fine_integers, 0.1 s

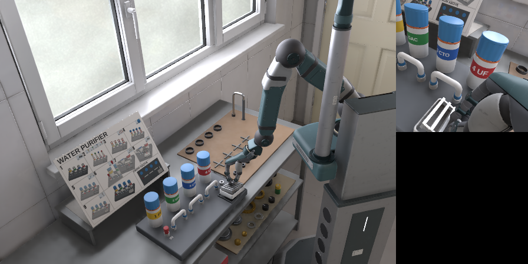R 115 456 86, -39 22 -90, 71 69 -14, 2, tips 15 36 125, 21 53 126, 4 54 124. Base. Camera -1021 770 1166, 81 -13 -57, -20 -98 -6
11476,45647,8598,-10751,-24597,-631,198,1517,3632,12465,2120,5254,12573,368,5405,12446,0,0,0

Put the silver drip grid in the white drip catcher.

11172,45764,7681,-10644,-24643,-601,0,1604,4435,12240,2054,4715,12380,396,5153,12331,-1,0,-1
